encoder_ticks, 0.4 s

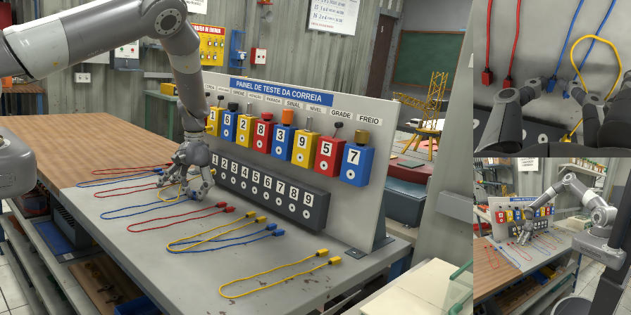R joints 20 59 43 94 -70 55 -73, 654 95 23, 6 -3 -100, -27 96 -4, 15, tips 0 -20 176, 30 125 157, 0 19 177, -30 122 159. Torso joints 840. Base. Camera -18 -828 467, 65 71 -27, 75 -65 9
2275,2717,2532,3115,1251,2675,1222,15,0,-20,176,30,125,157,0,19,177,-30,122,159,840,0,0,2048

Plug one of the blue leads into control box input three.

2271,2721,2523,3117,1243,2666,1233,0,0,-7,171,30,121,160,0,1,170,-30,123,158,839,0,0,2048
